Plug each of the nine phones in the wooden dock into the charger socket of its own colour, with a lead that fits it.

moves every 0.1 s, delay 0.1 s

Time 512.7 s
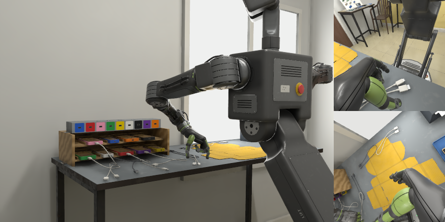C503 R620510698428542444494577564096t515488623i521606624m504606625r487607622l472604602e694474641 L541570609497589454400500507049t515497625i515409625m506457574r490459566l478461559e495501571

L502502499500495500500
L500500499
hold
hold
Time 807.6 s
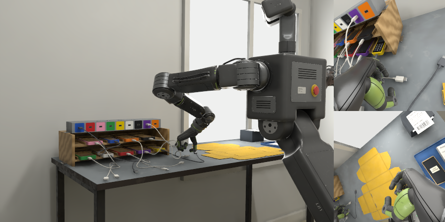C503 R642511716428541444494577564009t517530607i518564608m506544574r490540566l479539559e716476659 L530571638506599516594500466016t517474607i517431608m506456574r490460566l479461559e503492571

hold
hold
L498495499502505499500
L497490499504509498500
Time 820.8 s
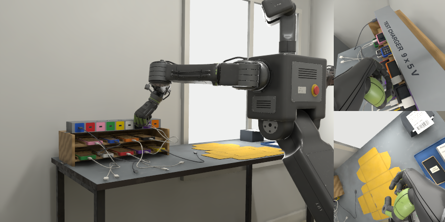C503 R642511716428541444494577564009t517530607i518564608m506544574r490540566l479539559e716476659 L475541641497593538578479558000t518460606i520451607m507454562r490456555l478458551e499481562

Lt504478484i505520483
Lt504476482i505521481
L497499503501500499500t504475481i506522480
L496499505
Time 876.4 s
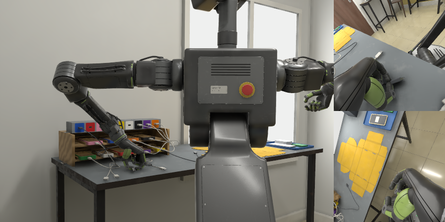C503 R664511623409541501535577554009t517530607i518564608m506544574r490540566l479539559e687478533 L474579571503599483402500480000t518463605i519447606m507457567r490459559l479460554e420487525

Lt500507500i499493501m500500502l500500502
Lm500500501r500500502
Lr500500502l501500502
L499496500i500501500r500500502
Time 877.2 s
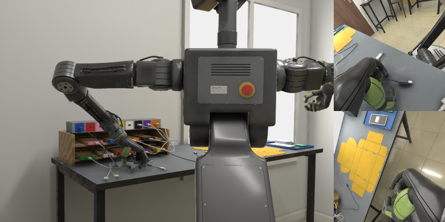C503 R664511623409541501535577554009t517530607i518564608m506544574r490540566l479539559e687478533 L473576571503599483402500480015t517475606i517432608m506457574r490460566l479461559e420487523

L497486515
L497491512
L499496505
hold
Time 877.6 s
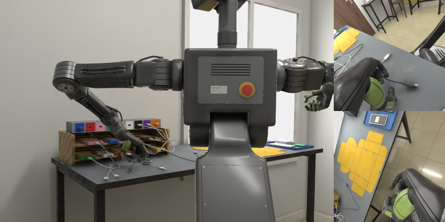C503 R664511623409541501535577554009t517530607i518564608m506544574r490540566l479539559e687478533 L472571577503599483402500480015t517474606i517432608m506457574r490460566l479461559e420487525

hold
hold
hold
hold
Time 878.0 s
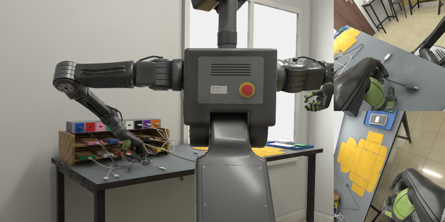C503 R664511623409541501535577554009t517530607i518564608m506544574r490540566l479539559e687478533 L472571577503599483402500480015t517474606i517432608m506457574r490460566l479461559e420487525

hold
hold
L499500499500501500500i500501500
L498499497502507499500t500498499i501502499
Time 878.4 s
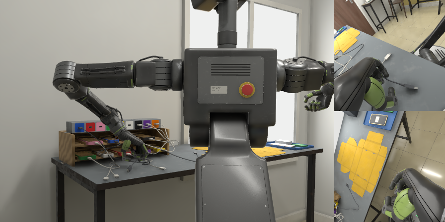C503 R664511623409541501535577554009t517530607i518564608m506544574r490540566l479539559e687478533 L472571577503599483402500480015t517474606i517432608m506457574r490460566l479461559e420487525

L498498494503513499500t500490497i501509497m500499498r500499498l500500498
L497497493504515500500t500496499i501504499m500499500r500499500l500501500
L497498493504515500500t501489496i502510496m500500498r500500498l500500498
L497498493504516500500t500501501i500501501m500500501r500500501l500500501
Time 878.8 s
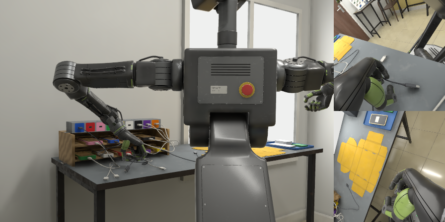C503 R664511623409541501535577554009t517530607i518564608m506544574r490540566l479539559e687478533 L471570575501599487400501496006t517468604i518438606m506456573r490459565l479461558e420487525

L498498493504516500500t500504502i499496502
L498499494504515500500m500500502
L498501494503513500500r500500501
L498504495502508500500
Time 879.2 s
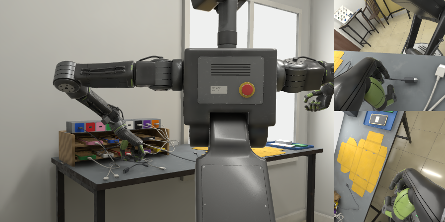C503 R664511623409541501535577554009t517530607i518564608m506544574r490540566l479539559e687478533 L470570572499600494403500522009t518470606i518436607m506457574r490459566l478461559e420487526

L499507497
L499507498
L499506498
hold
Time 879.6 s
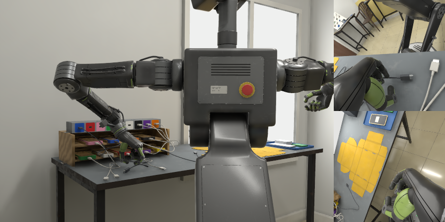C503 R664511623409541501535577554009t517530607i518564608m506544574r490540566l479539559e687478533 L470573571498600495404500527010t518471606i518435607m506457574r490460566l478461559e420487527

L500501499
hold
hold
hold
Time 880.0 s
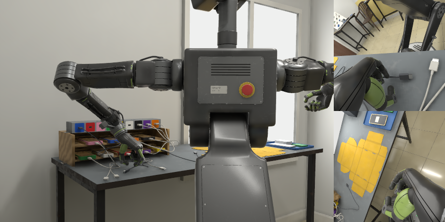C503 R664511623409541501535577554009t517530607i518564608m506544574r490540566l479539559e687478533 L470574571498600495404500527010t518471606i518435607m506457574r490460566l478461559e420487527

Lt500498500i500502500
Lt500495500i500504500
Li500504500
Li501505500
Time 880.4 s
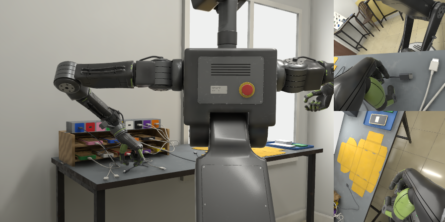C503 R664511623409541501535577554009t517530607i518564608m506544574r490540566l479539559e687478533 L470574571498600495404500527007t518469606i518437607m506457574r490460566l478461559e420487527

Li501505500
Lt500499500i501505500
Lt500504500i500505500
Lt500504500i500505500
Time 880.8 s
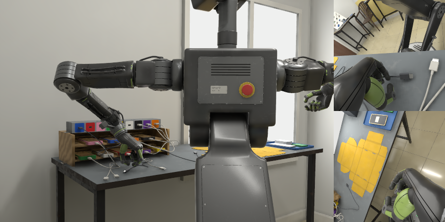C503 R664511623409541501535577554009t517530607i518564608m506544574r490540566l479539559e687478533 L470574571498600495404500527001t518465606i519442608m506457574r490460566l478461559e420487527

Li500505500
Lt500499500i500500499
Lt500495499i500502498m500500498r500500498l501500499
Lt500495500i500502500m500499500r500501500l501500500
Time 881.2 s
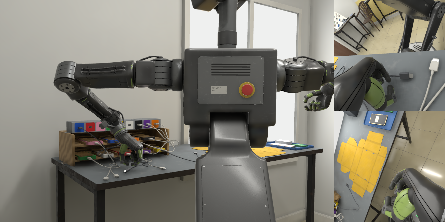C503 R664511623409541501535577554009t517530607i518564608m506544574r490540566l479539559e687478533 L470574571498600495404500527002t518469606i519447608m506457574r490460566l478461559e420487527

Lt500496500m500500501r500500501
Lt500496501m500500501r500500501l500500501
Lt500496500
Lt500496500
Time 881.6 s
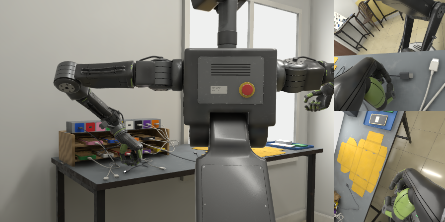C503 R664511623409541501535577554009t517530607i518564608m506544574r490540566l479539559e687478533 L470574571498600495404500527000t518462606i519448608m506457574r490460566l479461560e420487527

Lt500495500
Lt500500499
Lt500498498i500503498m500500499r500500498l500500499
Li501504498m500500497r500500497l500500497
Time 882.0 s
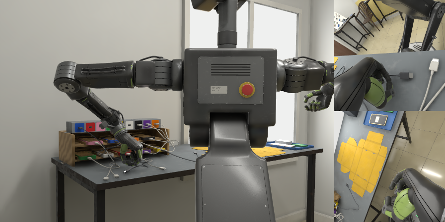C503 R664511623409541501535577554009t517530607i518564608m506544574r490540566l479539559e687478533 L470574571498600495404500527000t517460607i519448608m506457574r490460566l479461560e420487527

Lm500500497r500500497
Lm500500497r500500497l501500497
L500500497499498500500m500500497r500499498l501499498
L500501494498496500500r500499498
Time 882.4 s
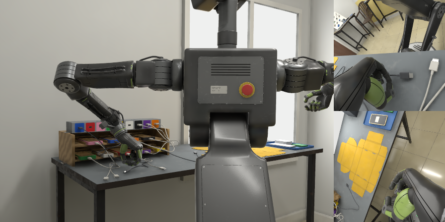C503 R664511623409541501535577554009t517530607i518564608m506544574r490540566l479539559e687478533 L470574571498600495404500527000t517460606i520449608m506457571r490460563l479461557e420487527

L500502492498494500500l500499499
L500503490498492500500
L500503488497491500500
L500503487497490500500t500498499i500502499
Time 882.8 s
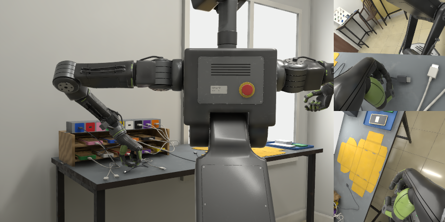C503 R664511623409541501535577554009t517530607i518564608m506544574r490540566l479539559e687478533 L470575567499600491401500516000t517460606i520449608m506456569r490459561l479460555e420487523

L500503488498491500500t500497499i500503498m500500499r500500499
L500502490498492501500m500499498r500499498l500500499
L500502492498494501500
L499502493498495500500l500500499
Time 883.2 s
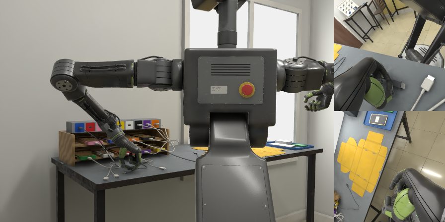C503 R664511623409541501535577554009t517530607i518564608m506544574r490540566l479539559e687478533 L470577562500599487400500503000t517460606i519449607m507456567r490459560l479460554e420486518

Lm500500499
L500500498500499500500
hold
L500499500
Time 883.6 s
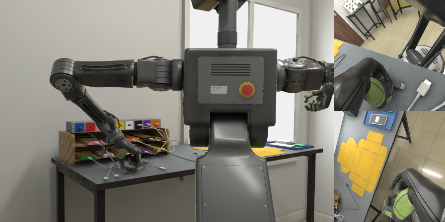C503 R664511623409541501535577554009t517530607i518564608m506544574r490540566l479539559e687478533 L470577561500599486400500499000t517460606i519449607m507456566r490458559l478460554e420486517

hold
hold
hold
hold
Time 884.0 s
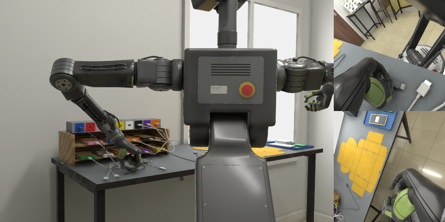C503 R664511623409541501535577554009t517530607i518564608m506544574r490540566l479539559e687478533 L470577561500599486400500499000t517460606i519449607m507456566r490458559l478460554e420486517

L500500500t501498499i501502499m500500501
Lr500500501
L499500500i500502499l501500501
hold
Lm500501501
